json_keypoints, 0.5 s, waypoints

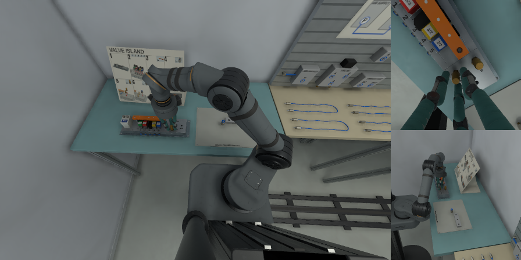R 353 313 58, 0 0 -100, 99 13 0, 26. Base. Camera 6 172 645, 49 2 -87, 4 -100 0
{"arm": {"points": [352.8, 312.2, 178.1, 329.8, 309.6, 58.2, 375.6, 315.6, 58.1]}, "base": [0.0, 0.0, 0.000]}

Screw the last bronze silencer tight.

{"arm": {"points": [352.1, 312.4, 174.0, 343.6, 291.5, 53.9, 361.4, 334.2, 54.1]}, "base": [0.0, -0.1, 0.000]}
